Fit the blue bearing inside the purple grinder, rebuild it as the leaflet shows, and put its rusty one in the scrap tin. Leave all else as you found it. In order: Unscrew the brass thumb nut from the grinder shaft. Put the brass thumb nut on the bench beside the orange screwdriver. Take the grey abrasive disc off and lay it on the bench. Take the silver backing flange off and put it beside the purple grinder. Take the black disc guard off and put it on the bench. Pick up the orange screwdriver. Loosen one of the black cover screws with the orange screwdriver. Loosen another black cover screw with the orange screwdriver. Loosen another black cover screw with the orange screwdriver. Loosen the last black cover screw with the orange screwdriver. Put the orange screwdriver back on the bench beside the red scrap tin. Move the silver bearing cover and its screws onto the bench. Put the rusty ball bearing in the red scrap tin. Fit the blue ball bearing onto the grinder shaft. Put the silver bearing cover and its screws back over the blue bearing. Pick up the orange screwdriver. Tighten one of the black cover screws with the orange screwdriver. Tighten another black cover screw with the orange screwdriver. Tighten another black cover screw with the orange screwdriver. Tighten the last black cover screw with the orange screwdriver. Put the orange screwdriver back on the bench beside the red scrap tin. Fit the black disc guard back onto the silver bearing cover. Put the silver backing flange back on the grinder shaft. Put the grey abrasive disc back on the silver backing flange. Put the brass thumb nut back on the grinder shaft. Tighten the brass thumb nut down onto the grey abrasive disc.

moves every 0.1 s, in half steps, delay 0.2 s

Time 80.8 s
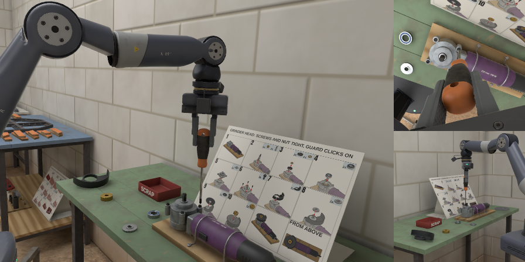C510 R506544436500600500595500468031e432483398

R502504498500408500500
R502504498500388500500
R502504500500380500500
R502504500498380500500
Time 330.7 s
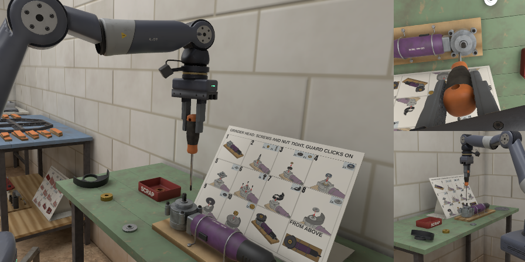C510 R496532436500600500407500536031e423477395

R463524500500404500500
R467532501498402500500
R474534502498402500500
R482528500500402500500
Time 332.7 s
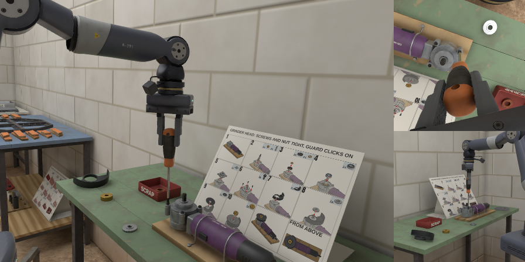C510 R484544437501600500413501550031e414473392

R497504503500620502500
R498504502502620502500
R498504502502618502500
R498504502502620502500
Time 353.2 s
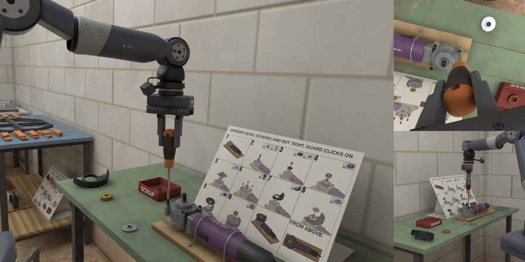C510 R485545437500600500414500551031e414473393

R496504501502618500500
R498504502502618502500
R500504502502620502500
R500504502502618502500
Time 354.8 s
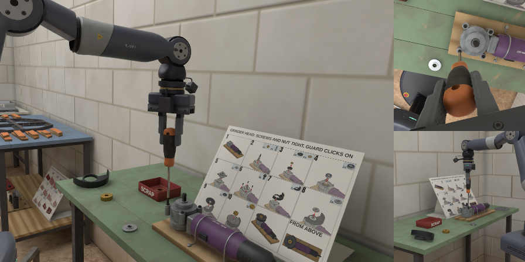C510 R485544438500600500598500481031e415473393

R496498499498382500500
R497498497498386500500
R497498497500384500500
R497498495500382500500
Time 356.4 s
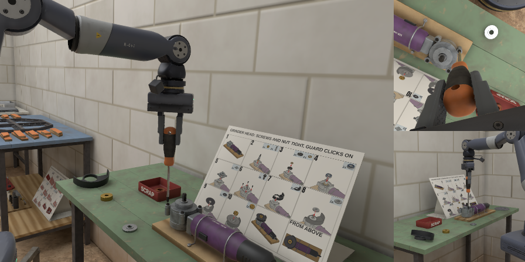C510 R485543437500600500402500482031e415473393

R502498500500382500500
R500498500500384500500
R500498500500392498500
R500498500500432498500
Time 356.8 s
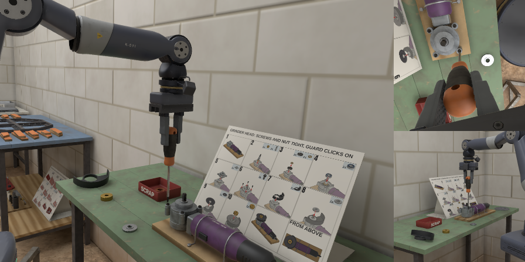C510 R485543437500600500451500413031e415473393

R498498500500476500500
hold
R500500498500500500500
hold
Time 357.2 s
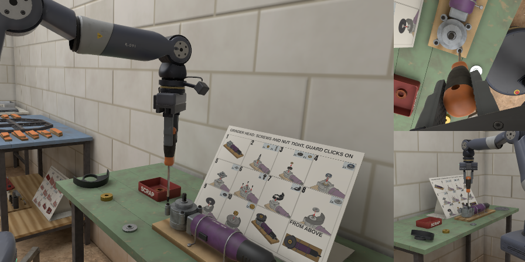C510 R485543437500600500480500402031e415473393

R499508496500504500500
R499514496500514500500
R499510496500540500500
R499504496500566500500
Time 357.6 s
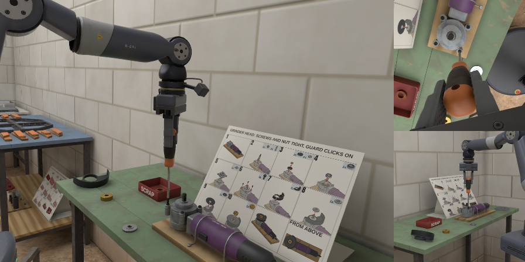C510 R486545437500600500472500404031e415473393

R497504497500584500500
R497504497500590500500
R497504497500592500500
R497504497500592502500
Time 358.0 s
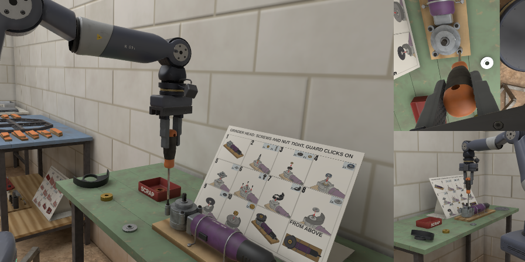C510 R485545437501600500421500438031e415473393

R497504497502592500500
R498504498502592500500
R498504498500594502500
R498504498500592502500
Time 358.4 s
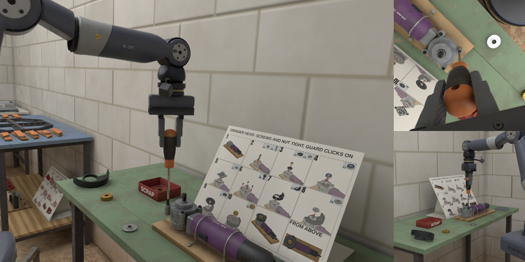C510 R485545437500600500400500503031e415473392

R496504499502592500500
R496504499500592500500
R498504500500594502500
R498504500500594502500
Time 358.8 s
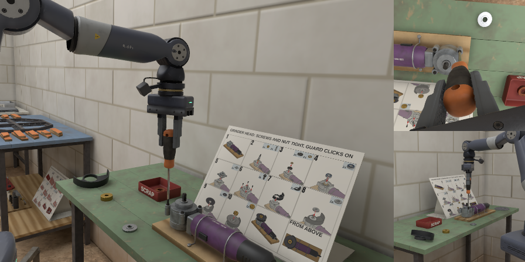C510 R484545437501600500425500566031e414473392

R498504500502594500500
R498504500502590500500
R498504500502568500500
R500504500500546500500
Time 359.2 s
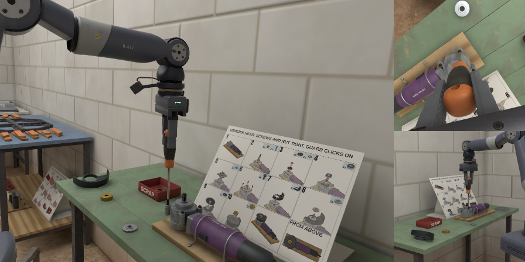C510 R484545437500600500474500597031e414473393

R500504500500538502500
R500504498502536502500
R500498498500492500500
hold
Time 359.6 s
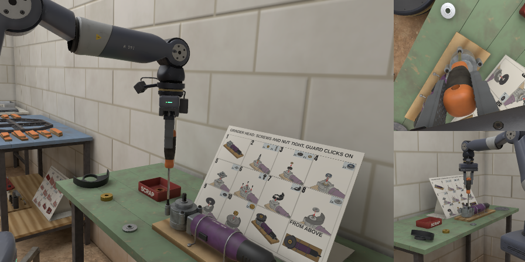C510 R484545437500600500502500600031e415473393

hold
hold
hold
R498484498500496498500
R496472501500488498500
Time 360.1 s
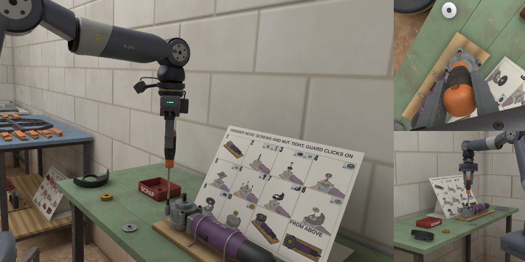C510 R484545438500600500493500600031e415473393

R490474512497466497500
R483484526493442497500
R471494543489422496500
R464502557487410497500
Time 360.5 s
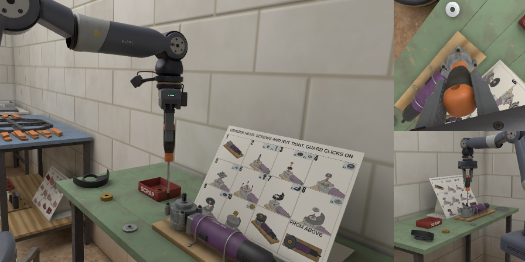C510 R482540442503600496461504592031e413473394

R458508569487406499500
R455512572485406499500
R455518572484406502500
R455522572482406504500
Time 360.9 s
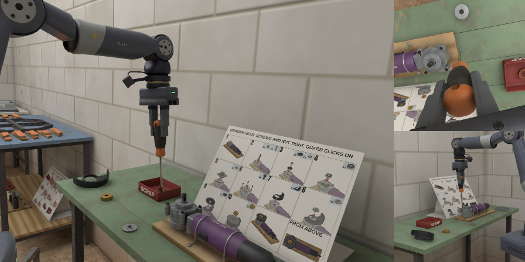C510 R474542455508599491415512552031e411474401

R455528572480406504500
R456534569480408504500
R461542562479410507500
R467548553479416509500
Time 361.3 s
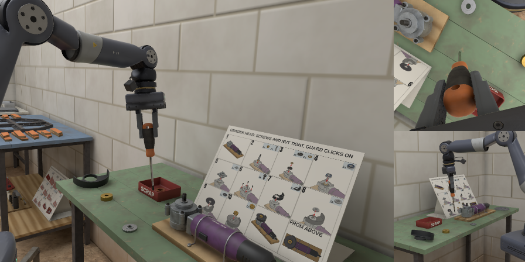C510 R465548471514598484402511483031e410478411

R478550531483436508500
R489548515489456505500
R495542503495476503500
R498532500
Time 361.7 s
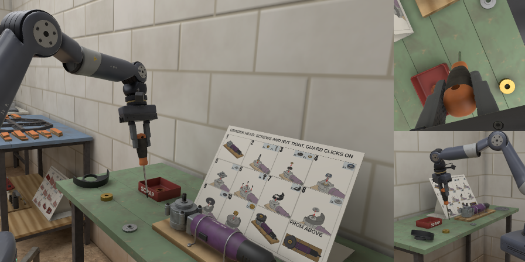C510 R460559479518596479423501437031e410483420

R500516498
hold
hold
R500498498
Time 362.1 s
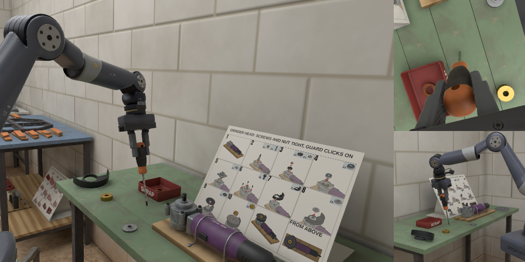C510 R459564479518596479425500434031e410483421

hold
R500504498500500498500
R500508500
R495510505502500502500
R489510513505500503500
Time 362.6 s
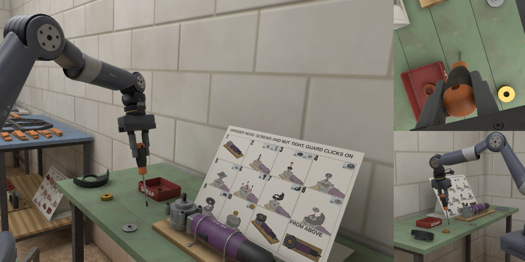C510 R460565479519596479425500434031e410484421

R482514518510500506500
R480516521510500508500
R475520526510500510500
R470526531513500511500
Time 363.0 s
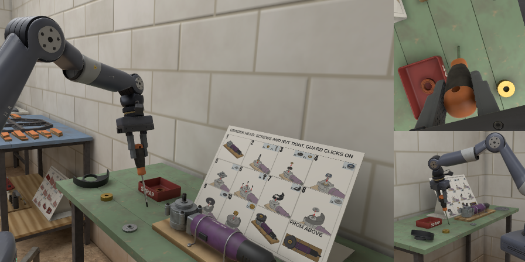C510 R457567483517597481425501434032e410485423

R467532534515500513500
R467536536515498511500
R469540534512498510500
R470540531510500510500
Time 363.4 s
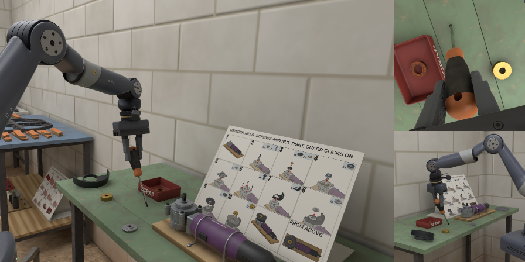C510 R450572490510599489425501434032e409487426

R472542529510500510500
R473546527510500508500
R475548524508500508500
R478550521508500506500
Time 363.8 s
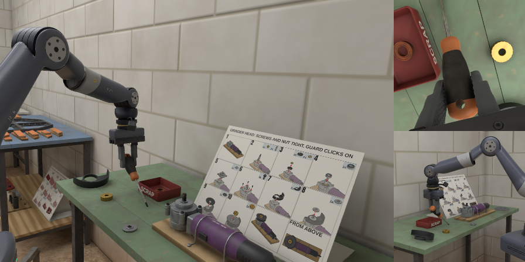C510 R444582498505600495425500434032e409490430

R482550518508500506500
R485552516508500506500
R489550513
R490546508505500503500
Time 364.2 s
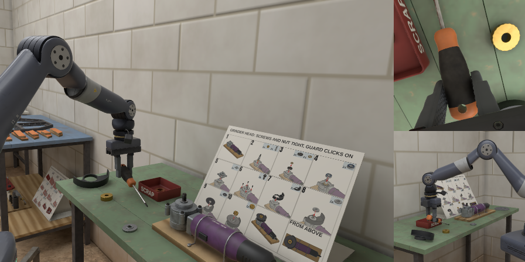C510 R441592501502600498425500434032e410494434

R491538506
R493530504
R497524503
R496520501
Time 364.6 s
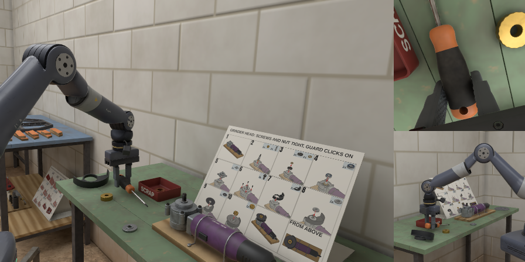C510 R439601503502600498425501434031e410498438

R498512500
hold
hold
hold
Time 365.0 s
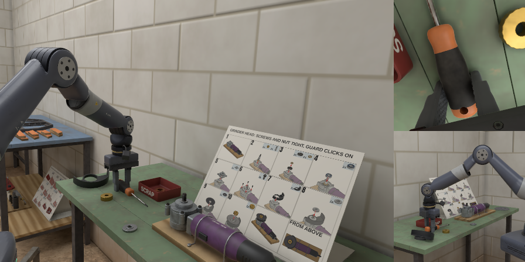C510 R439603503502600499425501434031e411499439

R500500498503500503517
hold
hold
hold
R500486498
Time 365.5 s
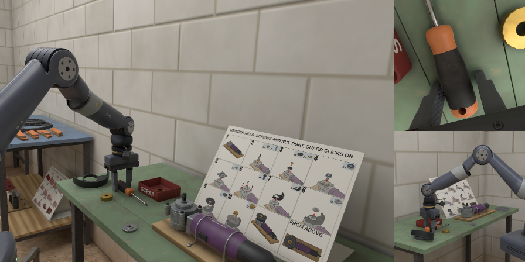C510 R439603503501600499425500434048e411499438

R500468498
R498452498502506502497
R496446499502518502500
R488450501505540505493
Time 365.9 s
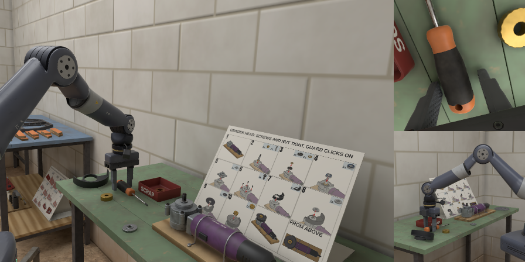C510 R439599503500600500424500435048e410496436

R478462501508568510500
R469476501507584515495
R461488501506590517500
R457496501504590518494
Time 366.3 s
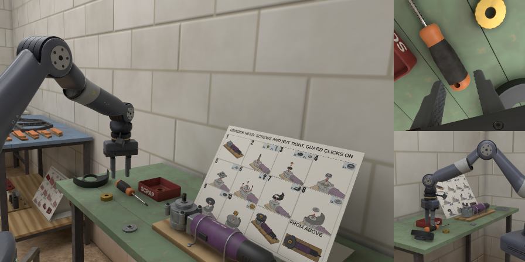C510 R435590504496600505405498468034e408492432

R455500502504592520500
R457504501502586520500
R459504499500580520500
R465504500498566519500
